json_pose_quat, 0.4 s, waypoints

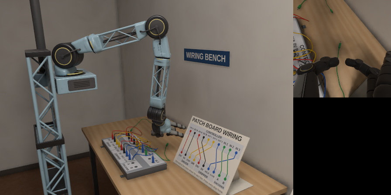R 584 -89 119, 45 51 -74, 84 -53 14, 16, tips 0 -20 158, 30 125 157, 0 19 160, -30 125 157. Base. Camera -149 -1488 765, 39 89 -24, 91 -41 -5
{"arm": {"position": [0.584, -0.089, 0.119], "rotation": [0.115, -0.805, -0.469, -0.344], "gripper": 0.016, "thumb": [0.000, -0.020, 0.158], "index": [0.030, 0.125, 0.157], "middle": [0.000, 0.019, 0.160], "ring": [-0.030, 0.125, 0.157]}, "base": [0.000, 0.000, 0.000]}

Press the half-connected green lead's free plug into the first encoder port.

{"arm": {"position": [0.584, -0.089, 0.113], "rotation": [0.115, -0.805, -0.469, -0.345], "gripper": 0.015, "index": [0.030, 0.124, 0.157]}}
